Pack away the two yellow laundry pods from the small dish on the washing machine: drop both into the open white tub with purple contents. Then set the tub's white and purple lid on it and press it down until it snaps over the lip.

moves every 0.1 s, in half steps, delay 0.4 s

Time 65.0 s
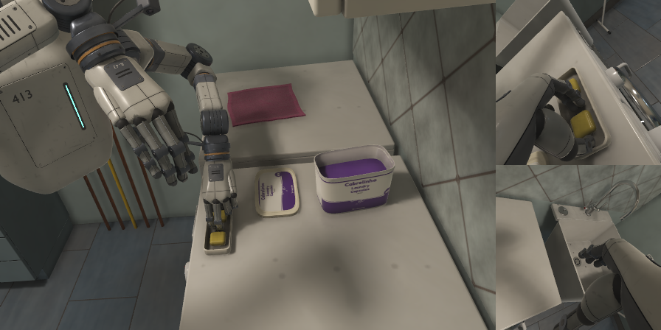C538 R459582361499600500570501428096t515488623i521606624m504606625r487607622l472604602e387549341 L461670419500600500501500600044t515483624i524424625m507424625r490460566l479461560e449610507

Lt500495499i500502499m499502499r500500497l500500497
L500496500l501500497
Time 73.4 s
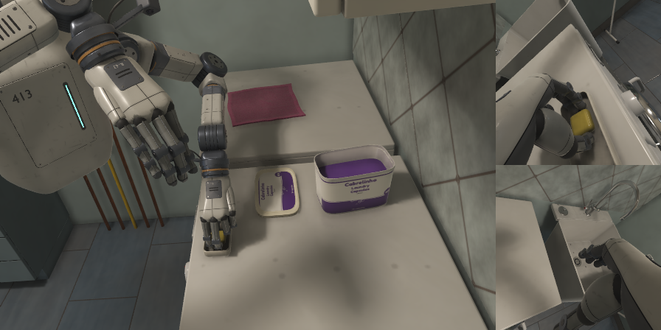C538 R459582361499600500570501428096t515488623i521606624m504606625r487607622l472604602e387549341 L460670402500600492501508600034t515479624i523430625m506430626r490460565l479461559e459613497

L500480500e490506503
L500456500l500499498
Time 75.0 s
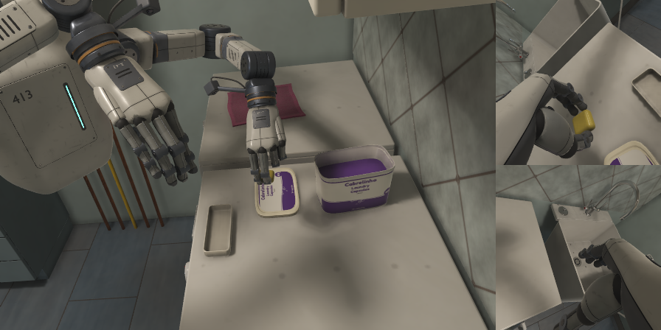C538 R459582361499600500570501428096t515488623i521606624m504606625r487607622l472604602e387549341 L493635414507600494507505600030t515476624i524432625m506431625r490459559l479460554e467594500

L603502539503504495500
L601506539503502495500
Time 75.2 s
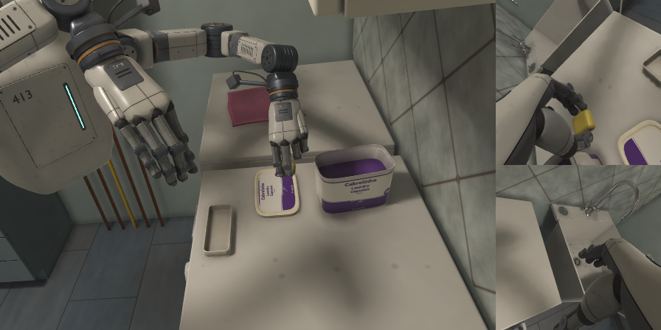C538 R459582361500600500570501428096t515488623i521606624m504606625r487607622l472604602e387549341 L505635418509599495509505599029t515476624i524432625m506431625r490459559l479460554e469593498

L580522530503502495500
L558540522
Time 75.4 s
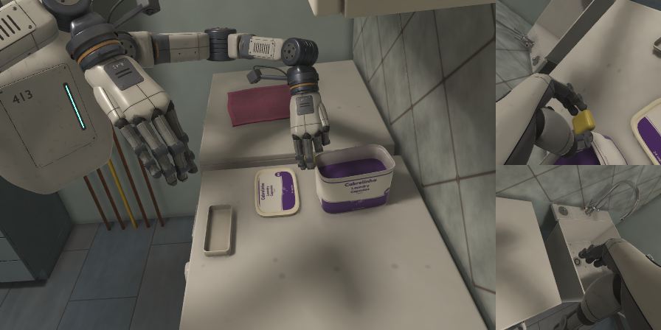C538 R459582361500600500570501428096t515488623i521606624m504606625r487607622l472604602e387549341 L517635422511599496510503599029t515476624i524432625m506431625r490459559l478459553e471596494

L533544514
L514536507
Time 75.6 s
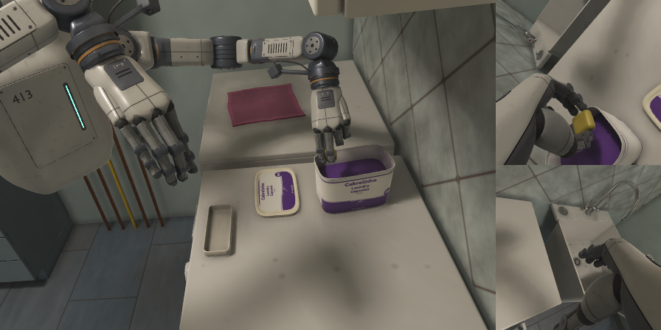C538 R459582361500600500570501428096t515488623i521606624m504606625r487607622l472604602e387549341 L531636426513599496513502599029t515476624i524432625m506431625r490459559l478459553e477599483

L505522503
L502508501
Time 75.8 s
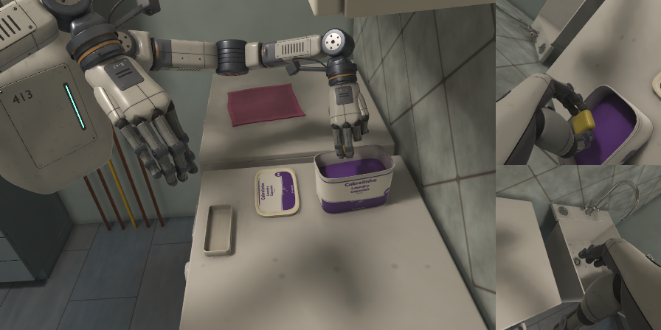C538 R459582361500600500570501428096t515488623i521606624m504606625r487607622l472604602e387549341 L538637428514599496514502599029t515476624i524432625m506431625r490459559l478459553e478599479

hold
hold
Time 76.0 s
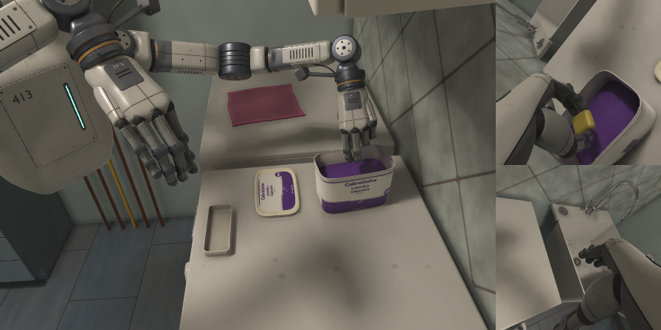C538 R459582361499600500570501428096t515488623i521606624m504606625r487607622l472604602e387549341 L541642430514599497514501599029t515476624i524432625m506431625r490459559l478459553e479599475

Lt501496500i500503500
Lt500498500i500501500m500501500
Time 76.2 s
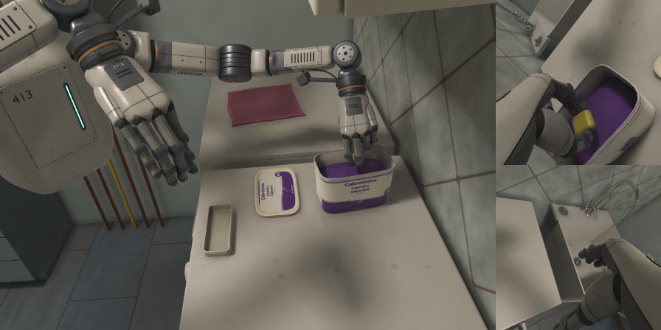C538 R459582361499600500570501428096t515488623i521606624m504606625r487607622l472604602e387549341 L542645430514599497514501599029t515476624i524432625m506431625r490459559l478459553e479600474

Lt500501500i500499500m500499500
Lt500503500i500497500m500497500
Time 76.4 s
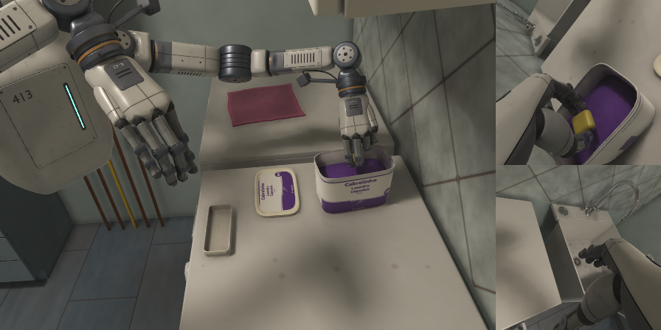C538 R459582361499600500570501428096t515488623i521606624m504606625r487607622l472604602e387549341 L542645430515599497514501599029t515476624i524432625m506431625r490459559l478459553e479600474

Lt500505500i500495500m500495500
Lt500506500i500493500m500494500r500500502l500500502
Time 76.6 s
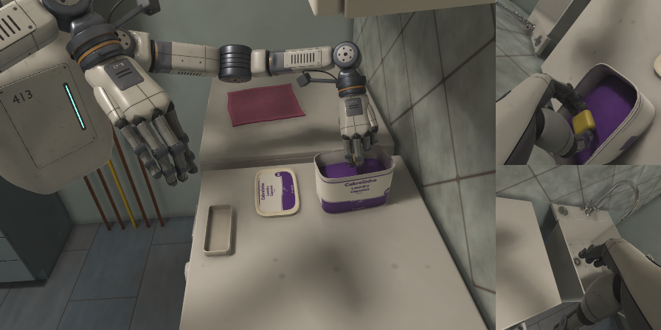C538 R459582361499600500570501428096t515488623i521606624m504606625r487607622l472604602e387549341 L542645430515599497514501599029t515476624i524432625m506431625r490459559l478459553e479600474

Lt500504500l500500503
Ll501502505
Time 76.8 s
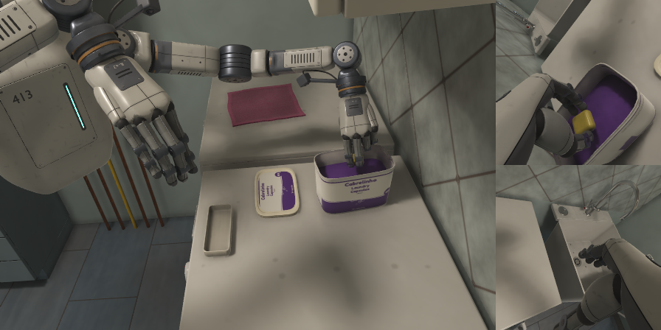C538 R459582361499600500570501428096t515488623i521606624m504606625r487607622l472604602e387549341 L542645430515599497513501599030t515476624i524432626m506431625r490459559l478459553e479600474

Lr500500502l501502503
Lr500500502l501501503
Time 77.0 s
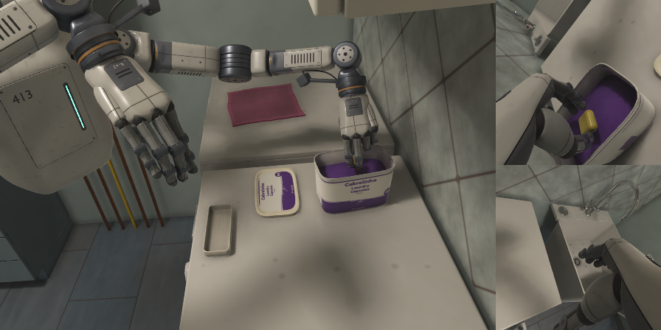C538 R459582361499600500570501428096t515488623i521606624m504606625r487607622l472604602e387549341 L542645430515599497513501599035t515479624i524429626m506428625r490459559l478459553e479600474

L500498500r500500502
L492476502500502500500r500500502
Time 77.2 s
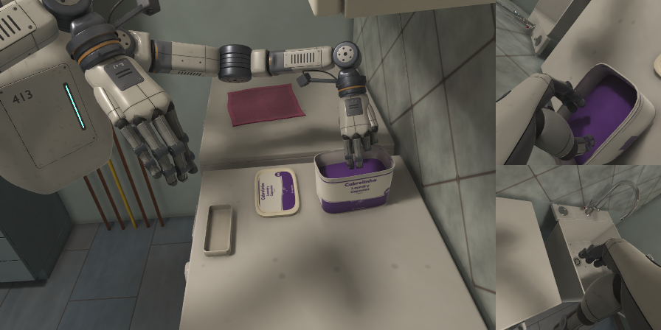C538 R459582361499600500570501428096t515488623i521606624m504606625r487607622l472604602e387549341 L542645430515599497513501599042t515482624i524425626m506424625r490459561l478459555e479600474

L482452503500506500500r500500502
L469452506500518500500
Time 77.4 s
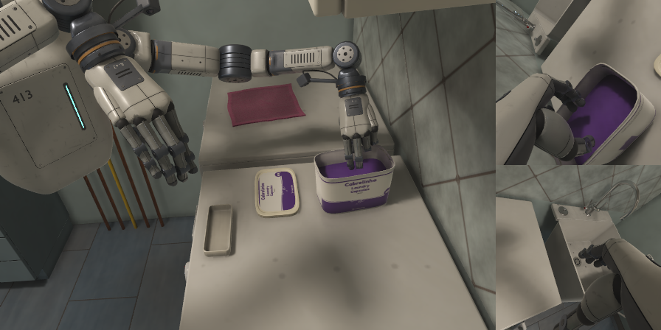C538 R459582361499600500570501428096t515488623i521606624m504606625r487607622l472604602e387549341 L542645430515599497513501599043t515482624i524424626m506424625r490459562l479461558e479600474

L457466509502530501500
L453482510503536503500r500501501
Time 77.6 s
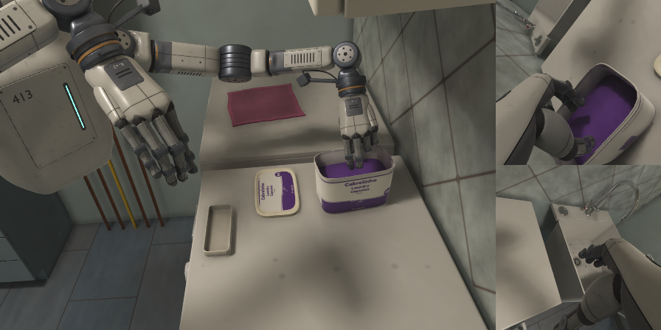C538 R459582361499600500570501428096t515488623i521606624m504606625r487607622l472604602e387549341 L542645430515599497513501599044t515483624i524424626m506424625r490459563l479461559e479600474

L453492510503538503500
L453500508503538503500
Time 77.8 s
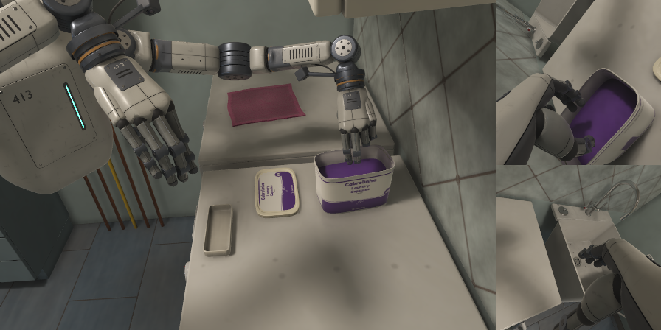C538 R459582361499600500570501428096t515488623i521606624m504606625r487607622l472604602e387549341 L541640431515599497515501599044t515483624i524424626m506424625r490459564l479460559e479599477

L453500510503538503500
L451502511501538504500
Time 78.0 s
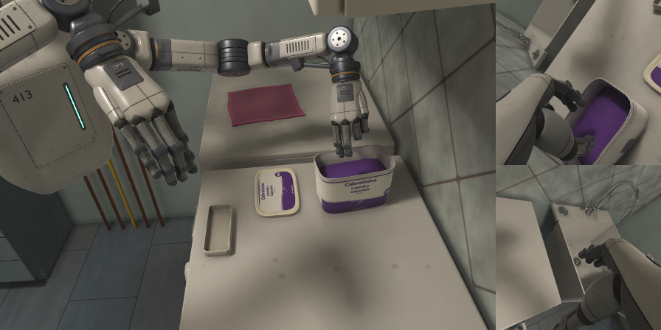C538 R459582361499600500570501428096t515488623i521606624m504606625r487607622l472604602e387549341 L536636432515599496526500597044t515483624i524424626m506424625r490459565l479460559e478598479

L453502510501538504500
L453506510502538501500
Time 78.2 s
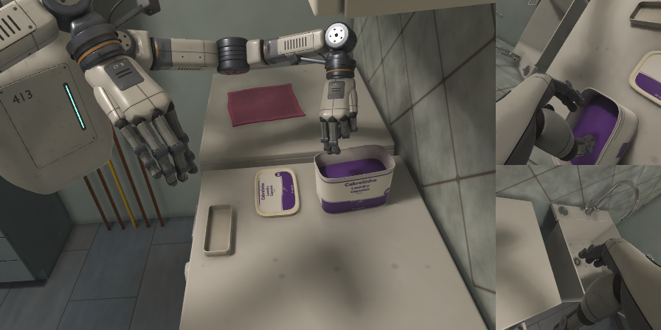C538 R459582361499600500570501428096t515488623i521606624m504606625r487607622l472604602e387549341 L530635433513599495543499590044t515483624i524424626m506424625r490460566l479460559e478598481

L455508510502536501500e494494516
L453510508503538503500
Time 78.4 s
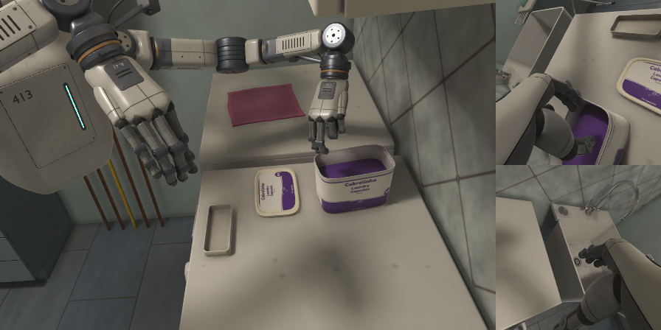C538 R459582361499600500570501428096t515488623i521606624m504606625r487607622l472604602e387549341 L526635434512599494552499585044t515483624i524424626m506424625r490460566l479460559e477598482

L455512510503538503500
L457518509503536503500e495490514
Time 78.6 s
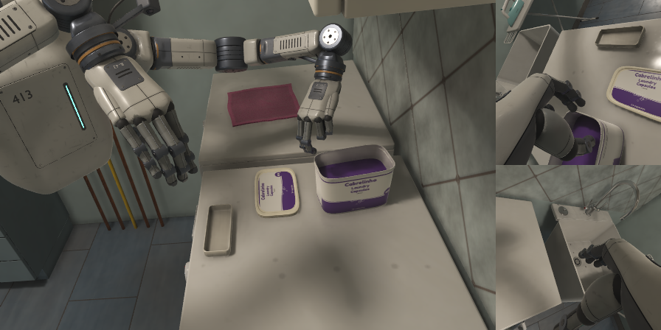C538 R459582361499600500570501428096t515488623i521606624m504606625r487607622l472604602e387549341 L520635435510599493564499577044t515483624i524424626m506424625r490460566l479460559e477598483

L459522509503536503500
L461528510503538503500
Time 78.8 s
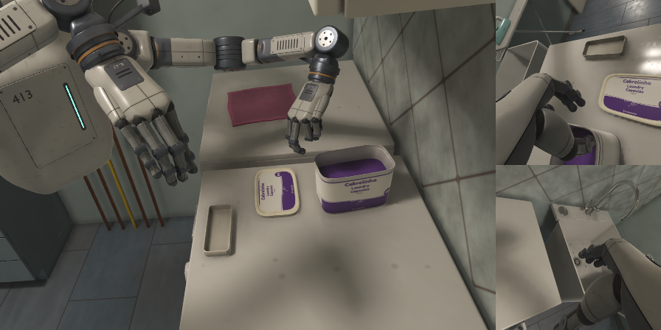C538 R459582361499600500570501428096t515488623i521606624m504606625r487607622l472604602e387549341 L514636437509599492577498564044t515483624i524424626m506424625r490460566l479460559e476597486

L465532507503538503500e498506501
L470536506502538501500e500500500
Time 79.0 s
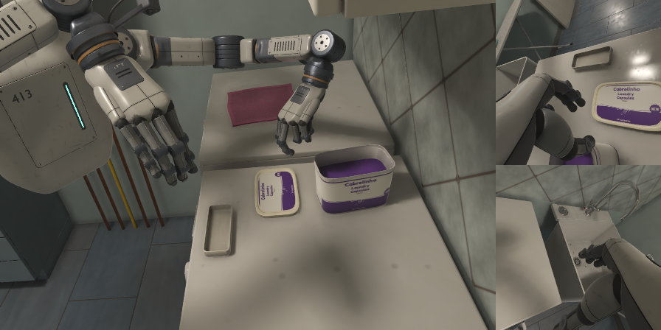C538 R459582361499600500570501428096t515488623i521606624m504606625r487607622l472604602e387549341 L510637438507599493583498555044t515483624i524424626m506424625r490460566l479460559e475597486

L475540507502538501500e502506493
L483540505502532501500e503510489
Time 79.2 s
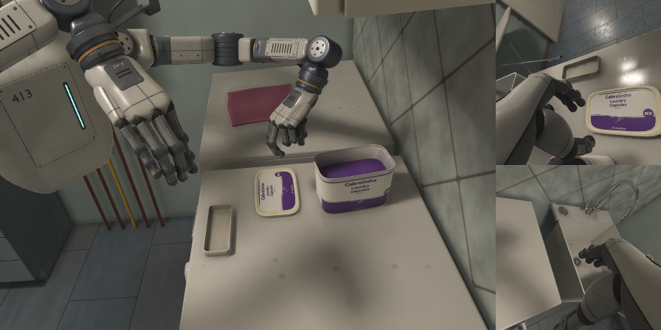C538 R459582361499600500570501428096t515488623i521606624m504606625r487607622l472604602e387549341 L506640439506600493590498544044t515483624i524424626m506424625r490460566l479460559e475596488

L488542503501528504500e503510487
L495542503501522502500e505508486
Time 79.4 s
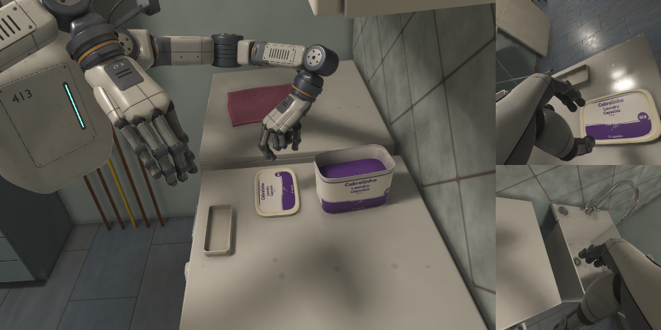C538 R459582361499600500570501428096t515488623i521606624m504606625r487607622l472604602e387549341 L502643440504600493595499530044t515483624i524424626m506424625r490460566l479460559e475597488

L496538501500514500500e501514489
L498524501e502512491
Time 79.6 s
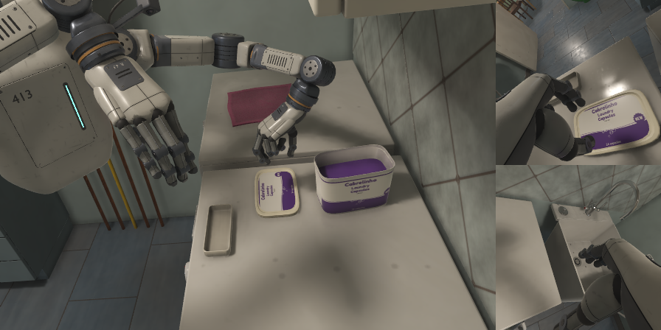C538 R459582361499600500570501428096t515488623i521606624m504606625r487607622l472604602e387549341 L499648440503600493599498516044t515483624i524424626m506424625r490460566l479460559e475597488

hold
hold
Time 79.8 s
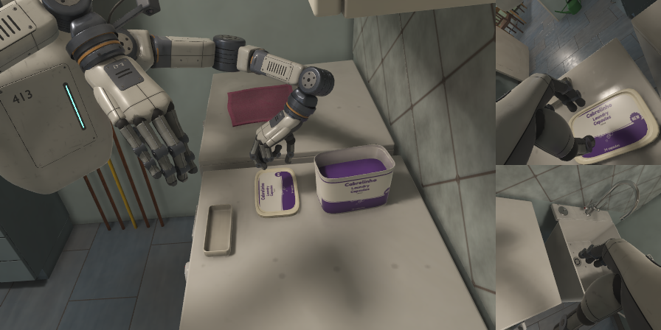C538 R459582361499600500570501428096t515488623i521606624m504606625r487607622l472604602e387549341 L497652441501600494600499505044t515483624i524424626m506424625r490460566l479460559e475598486

hold
L500500500t500501500i500498500
